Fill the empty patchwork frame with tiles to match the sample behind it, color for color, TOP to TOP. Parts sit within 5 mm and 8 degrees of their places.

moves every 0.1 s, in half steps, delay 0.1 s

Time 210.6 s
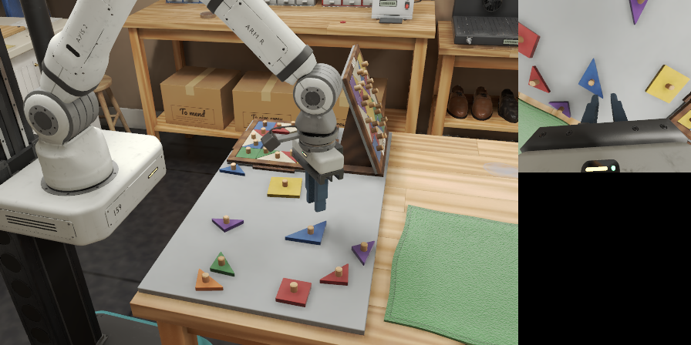C531 R524635441500600501463499593022e454519463

R571512423498512499500
R558512444498510499500
R537508468
R518506486
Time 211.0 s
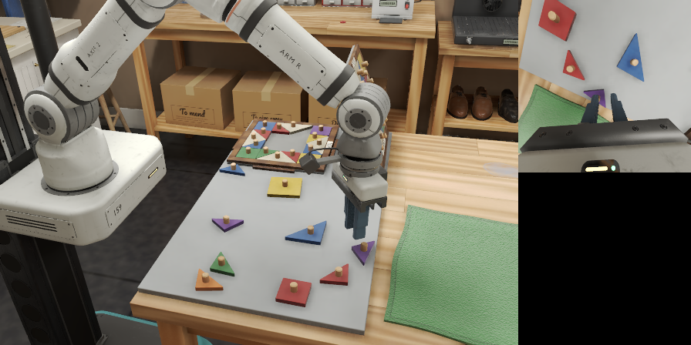C531 R539637424500600500471500596022e464531454

R505508496
R501508498
R500506500500502500500
hold
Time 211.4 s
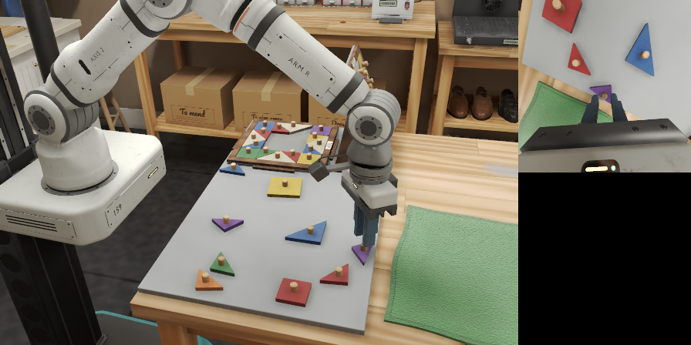C531 R541639422500600500472500596022e466534453

hold
hold
R500510500
R500518500
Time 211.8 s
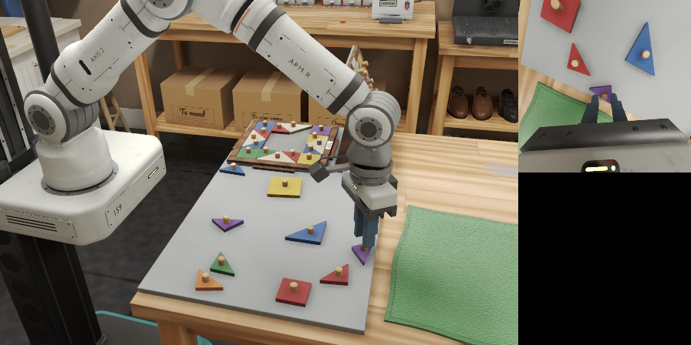C531 R541640422500600500473500596022e466534453

R500520500
R500514500
R500508500
hold
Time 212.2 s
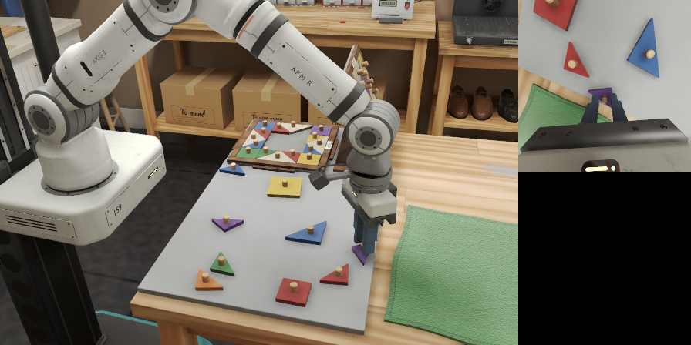C531 R541643422500600500473500596022e468536452

hold
R499498502500500500478
hold
hold
